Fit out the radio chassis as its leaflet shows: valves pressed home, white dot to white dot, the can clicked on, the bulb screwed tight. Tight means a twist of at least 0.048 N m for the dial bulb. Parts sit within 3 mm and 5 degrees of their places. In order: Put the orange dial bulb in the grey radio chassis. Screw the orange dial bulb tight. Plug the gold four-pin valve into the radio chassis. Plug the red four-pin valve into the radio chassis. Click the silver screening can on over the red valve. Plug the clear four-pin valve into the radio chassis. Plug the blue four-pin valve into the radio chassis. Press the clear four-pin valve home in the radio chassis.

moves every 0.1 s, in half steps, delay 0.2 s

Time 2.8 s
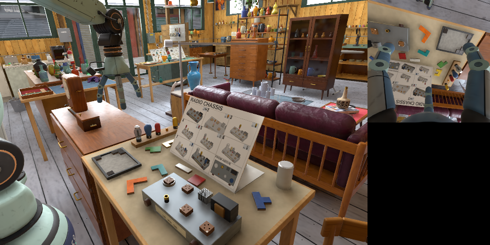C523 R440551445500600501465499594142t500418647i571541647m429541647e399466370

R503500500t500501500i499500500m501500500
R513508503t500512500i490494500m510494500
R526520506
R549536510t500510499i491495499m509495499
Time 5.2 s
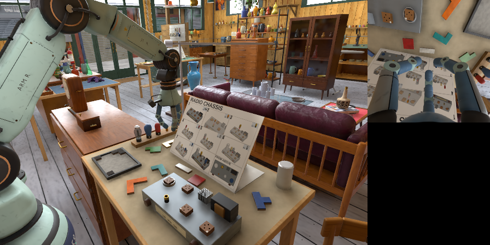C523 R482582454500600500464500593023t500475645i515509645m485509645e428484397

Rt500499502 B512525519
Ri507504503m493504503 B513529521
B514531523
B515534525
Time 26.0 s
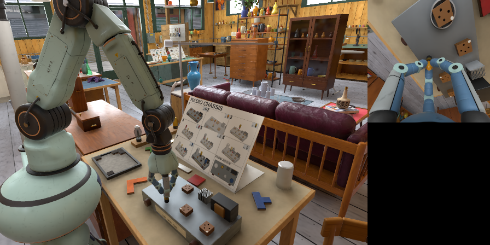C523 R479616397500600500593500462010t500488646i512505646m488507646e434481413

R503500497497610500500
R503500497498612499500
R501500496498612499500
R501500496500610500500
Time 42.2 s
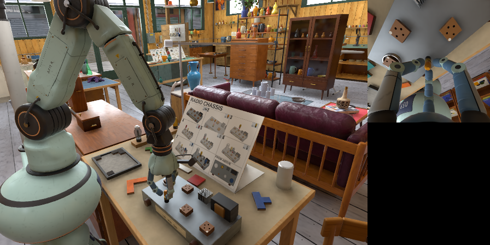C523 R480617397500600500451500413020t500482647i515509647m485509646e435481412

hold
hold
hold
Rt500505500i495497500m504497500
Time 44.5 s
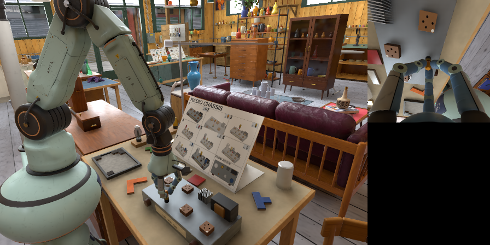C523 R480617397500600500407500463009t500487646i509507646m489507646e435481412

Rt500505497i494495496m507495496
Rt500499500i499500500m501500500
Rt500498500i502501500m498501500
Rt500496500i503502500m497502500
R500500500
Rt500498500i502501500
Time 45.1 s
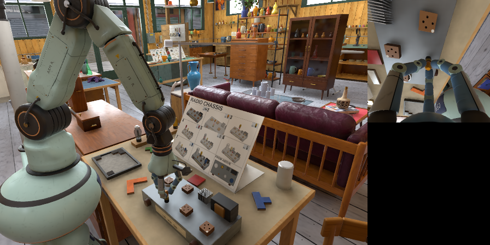C523 R480617397500600500407500463013t500485646i510508647m487508647e435481412

Ri502501500
Ri503500500m499500500
R500500500500478500500
R500500500500442500500
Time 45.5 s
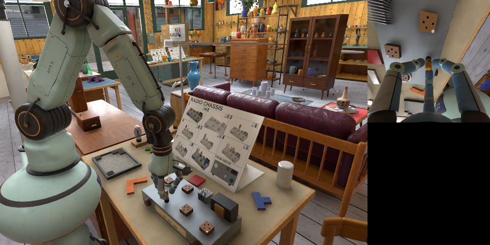C523 R480617397500600500407500462018t500482646i513509647m485510647e435481412

R500500500500416500500
R500500500500408500500
R500500500503406500500
R500500500503408500500
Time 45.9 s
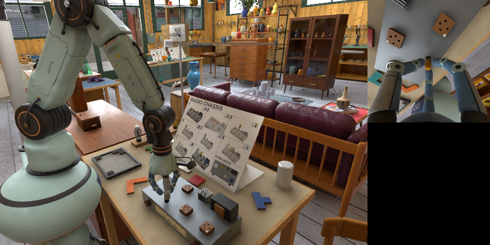C523 R480617397500600500434500425020t500482646i515509647m485509647e435481413

R500500500500428500500
R500500500500466500500
hold
R500500500500500500500
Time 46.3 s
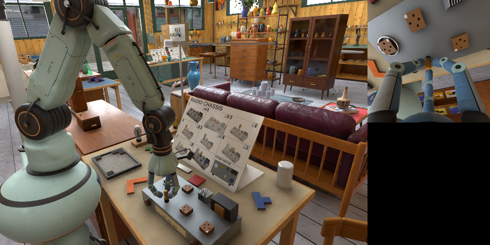C523 R480617397500600500486500401020t500482646i515509647m485509647e435481412

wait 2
Rt500504500i496497500m504497500
hold
Rt500504500i496497500m505497500
Rt500499500i495498500m505497500
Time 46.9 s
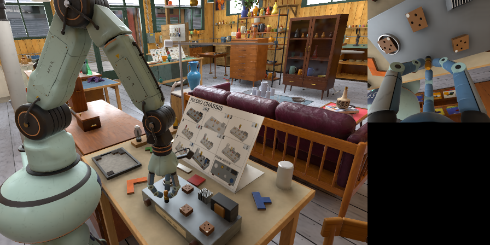C523 R480617397500600500487500401018t500483646i515509647m485509647e435481412

Rt500499500i495498500m501499499
Rt500504499i496498498m505497497
Rt500509497i491495494m510494494
R500500500t500509496i490495493m511494493
R500500500500520500500m511494494
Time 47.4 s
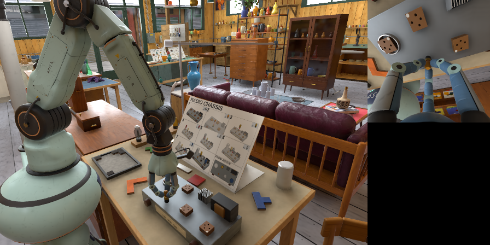C523 R480617397500600500486500401011t500485647i511506647m488507647e435481412

R500500500500558500500
R500498500500584500500i491495495
R500498500499592502500i490495494m511493494
R501500498497592500500t500509496i488494493m512492493
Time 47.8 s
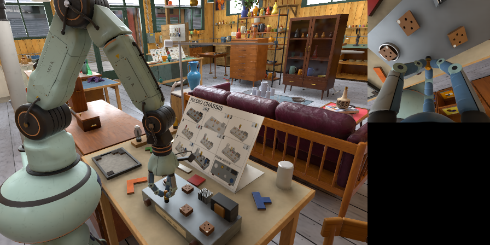C523 R480617397500600500459500409010t500486646i510506646m489507647e435481412

R501500498498592499500t500510495i487494492m513491492
R500498500500572500500i487493492m514491491
R501498498500536500500
Rt500508496i489494494m512492493
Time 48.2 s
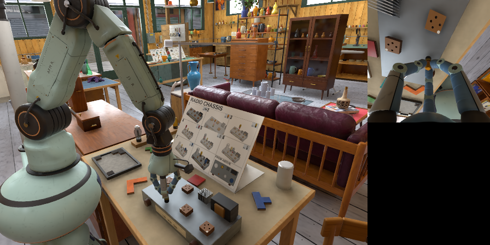C523 R480617397500600500411500454010t500487646i510506646m489507647e435481412

Rt500507497i490495495m511493494
Rt500508496i489495494m512492493
Rt500504498i494497497m506496497
Rt500501500i500499500m501500500
Rt500498500i502501500m498501500
Rt500496500i503502500m497502500
Rm498501499
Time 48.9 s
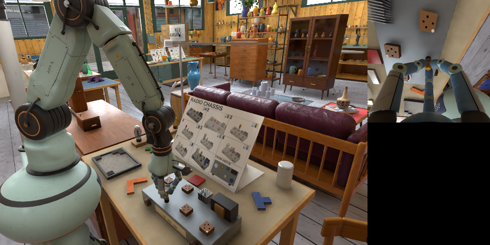C523 R480617397500600500407500462011t500486646i511506647m488508647e435481412

Rt500499500
hold
hold
R500500500500480500500i502501500m499500500
R500500500500442500500t500499500
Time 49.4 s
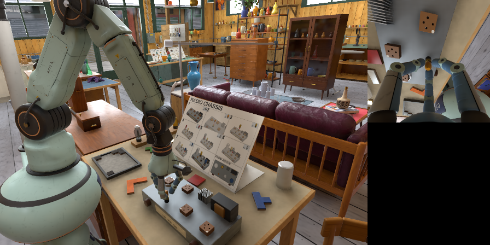C523 R480617397500600500408500462017t500483646i513508647m485509647e435481412

R500500500500416500500
R499500502500408500500
R499500502502410501500
R500500500502408501500
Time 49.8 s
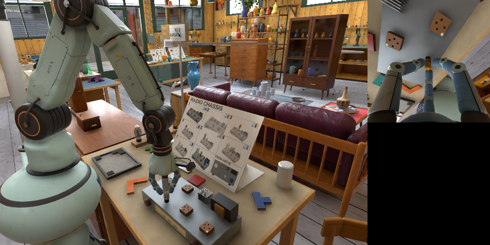C523 R480617397500600500428500431019t500483646i515509647m485509647e435481412

R501500498501428498500
R500500500501466498500
hold
hold
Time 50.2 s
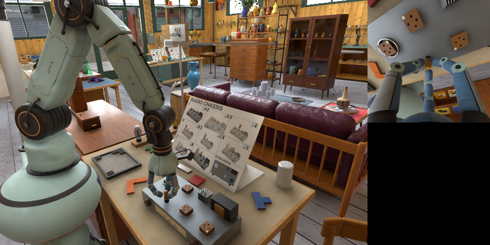C523 R480617397500600500482500402020t500482646i515509647m485509647e435481412

hold
Rt500505500i496497500m504497500
hold
Rt500505500i495497500m504497500
Rt500499500i495497500m505497500
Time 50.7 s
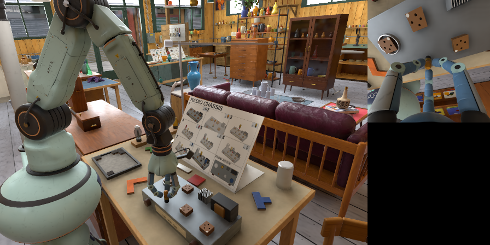C523 R480617397500600500486500401016t500484647i514508647m486508647e435481412

Rt500501499i499500499m501499499
Rt500506497i494497496m506497496
Rt500511495i490494493m511494493
Rt500513494i486492492m514492492
R500500500500520500500
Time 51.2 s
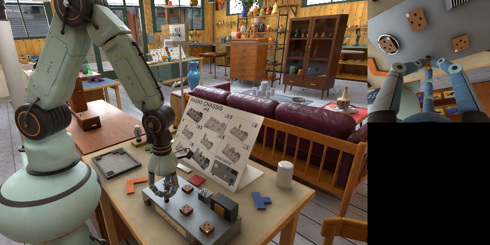C523 R480617397500600500486500401012t500485647i511506647m488507647e435481412

R501500498499556502500
R501500498499584502500
R500500500498592499500
R501500498498592499500
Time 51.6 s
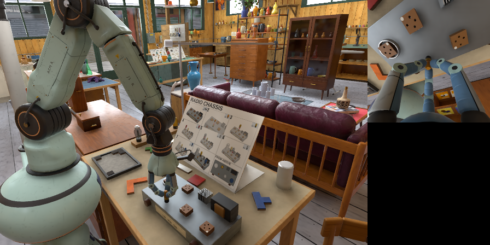C523 R480617397500600500467500406009t500486646i510505646m489506646e435481412

R501500498500592500500i486494492m511490493
R501500498500572500500
R501500498500538500500i486497493m510487493
Ri485498493m509485492
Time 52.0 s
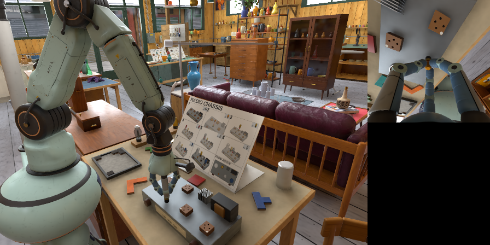C523 R480617397500600500415500448009t500487646i511503646m491509646e435481412

hold
hold
R502500501499524502500i485499493m508483492
R502500501499550502500
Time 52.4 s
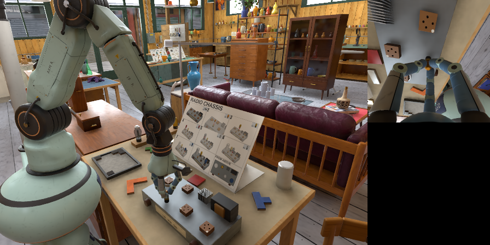C523 R480617397500600501407500462009t500487646i511503646m491510646e435481412

R500500500498560499500
R500500500498558499500i485500493m507481492
R502500501500536500500
Ri486502494
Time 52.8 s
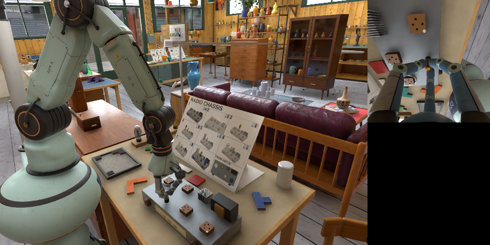C523 R480617397500600500400500490009t500487646i510503646m491510646e435481412

hold
Ri486503494
Rt500508496i491499496m508489494
Rt500503499i496501499m502495498
Rt500499500i501501500m499500500
Rt500496500i502502500m496500500
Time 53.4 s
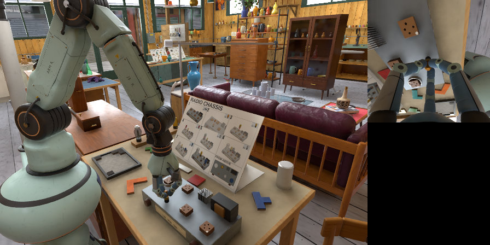C523 R480617397500600500400500506009t500487646i510502646m492511646e435481412

Rt500495500i504503500m495501500
Rt500484500i515511500m483505500
Rt500487500i515512500m484504500
Ri510509500m489502500
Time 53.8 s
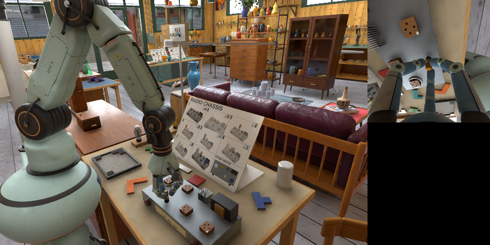C523 R480617397500600500400500506017t500482646i514505646m488513646e435481412

Rt500497500
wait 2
Ri500500501
R500496500
R500482500500498500500
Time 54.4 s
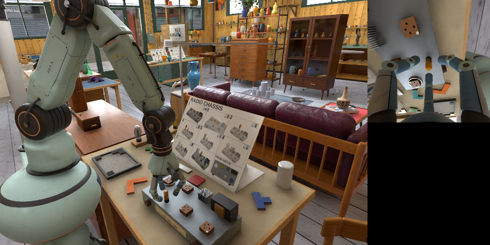C523 R480617397500600500400500506044t500470646i526515646m475515646e435481412

R500466503500488500500
R496458517500456500500
R490460539500424500500
R487472565500404500500
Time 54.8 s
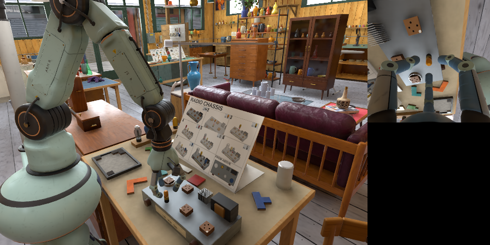C523 R480612397500600500400500498044t500470646i526515647m475515646e432479413

R484488584502396501500
R481496594502394501500
R478500597502396501500
R480500598503396500500
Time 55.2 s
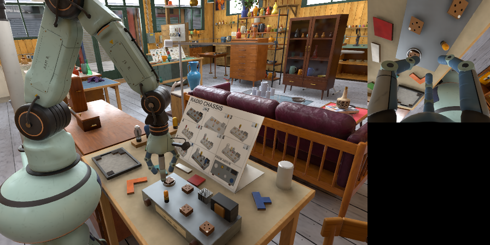C523 R477607413500600499427500432044t500470646i526515647m474515646e425475420

R481500597503396500500
R481500597502396501500
R480502598502394501500
R478502600503394503500
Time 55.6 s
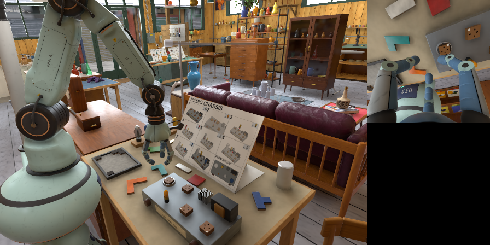C523 R472607434500600499496499400044t500470646i526515647m474515646e422473429

R478500600503394503500
R480500598504394501500
R481500599504394501500
R484502599502394501500
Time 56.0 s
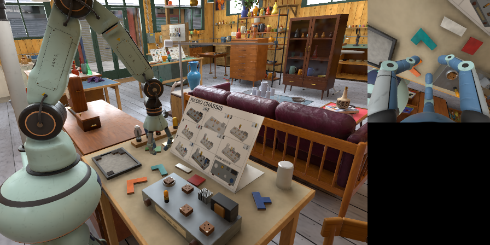C523 R467607455500600499569499428044t500470646i526515647m474515646e420473437

R487502599502396501500
R495502598503396503500
R502502599503394503500
R508504601502394501500
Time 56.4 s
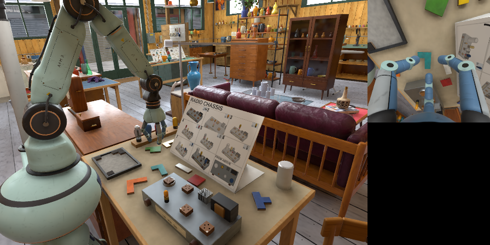C523 R464607477500600499600500498044t500470646i526515647m474515646e419475446

R514506598503396500500
R518506599503394500500
R521504599502394501500
R522504598502394501500
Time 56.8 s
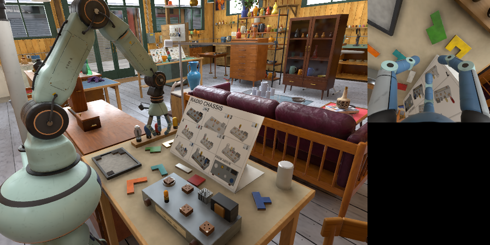C523 R466608499500600499571500571044t500470646i526515647m474515646e422481457

R522506598502396501500
R522506600502394501500
R521506599503396500500
R521504599503394500500
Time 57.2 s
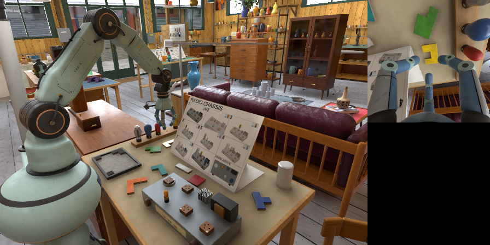C523 R470609520500600499499501600044t500470646i526515647m474515646e426489468

R521504599502394501500
R522506600502394501500
R522506598503396500500
R519506595503398500500
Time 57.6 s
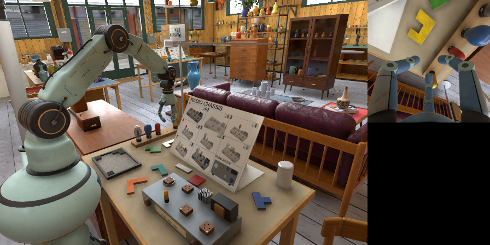C523 R474609542499600499428500569044t500470646i526515647m474515646e429502480

R519504589503406500500
R514504567503428500500
R510502540503456500500
R506500518501478498500
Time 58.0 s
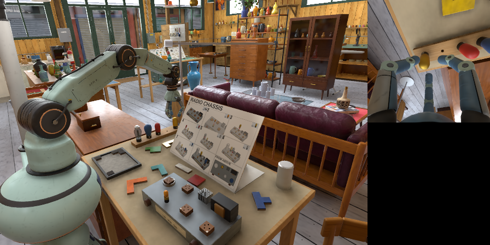C523 R478610561499600499400500505044t500470646i526515647m474515646e432520492

hold
hold
hold
hold
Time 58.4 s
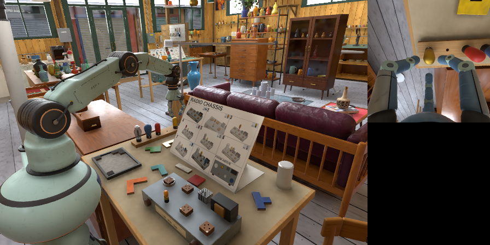C523 R479611565500600500401500490044t500470646i526515647m474515646e432527495

R500512500
R500526500
R500540500
R500544500
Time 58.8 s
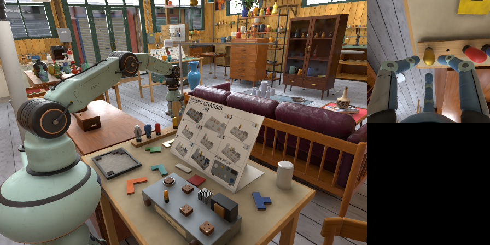C523 R479612565500600500400500490044t500470646i526515647m474515646e432527495

R498536499
R500524500
R500512500
hold
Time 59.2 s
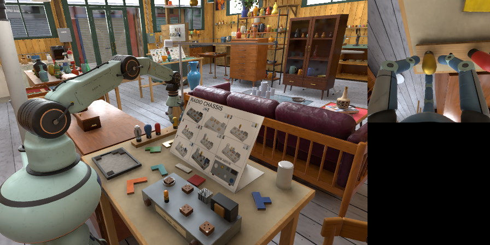C523 R479620565500600500400500490044t500470646i526515647m474515646e433531496

hold
Rt500505500i495497500m504497500
hold
Rt500505500i495497500m504497500
Rt500505500i495497500m504497500
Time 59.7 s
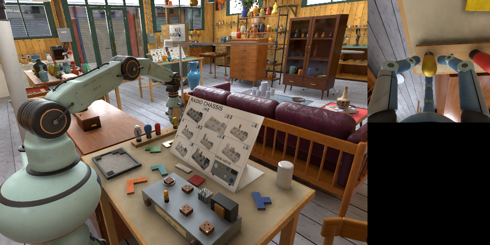C523 R479621565500600500400500490039t500473646i524514647m476514647e433532496

Rt500505500i495497500m504498500
Rt500505500i495497499m504498500
Rt500499500i499500499m504498500
Rt500508496i488493494m511494495
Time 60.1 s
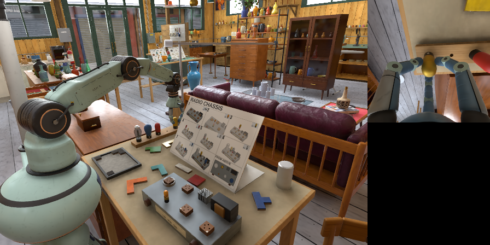C523 R479621565500600500400500490029t500478647i520511647m480511647e433532496

R500498500t500518491i477486486m521488487
R500490500t500519491i475486485m522487486
R500476500t500517492i477487487m520489488
R500462500
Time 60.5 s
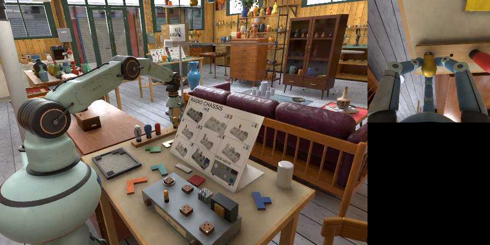C523 R479621565500600500400500490025t500480646i518510646m482510646e433532496

R500452500
R500454500
R500464500
R500480500
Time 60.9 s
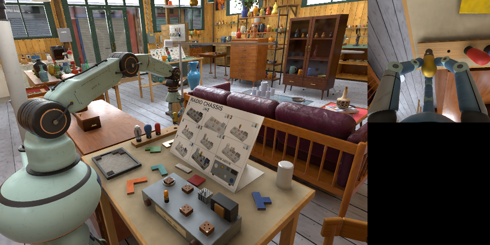C523 R479613565500600500400500490025t500480646i518510646m482510646e432528495

R500494500
hold
R500500500
R500500497500502500500
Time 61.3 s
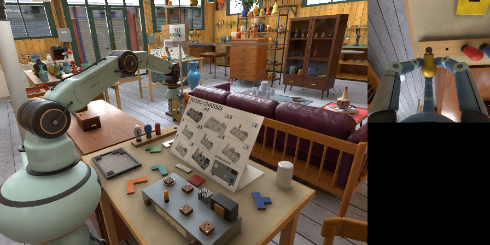C523 R479609565500600500400500490025t500480646i518510646m482510646e432526494

R497498482500514500500
R494496458500530500500
R491490424500554500500
R490488394500574500500t500519491i475485485m522488487
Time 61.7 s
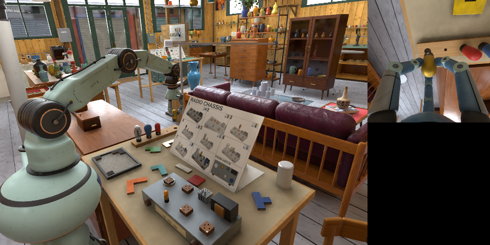C523 R479609562500600500400500498025t500480646i518510646m482510646e432524493

R487486379500586500500t500521489i472484482m525486484
R484488374497590500500t500523487i470483479m528485481
R484488374497590500500
R485488372497592500500
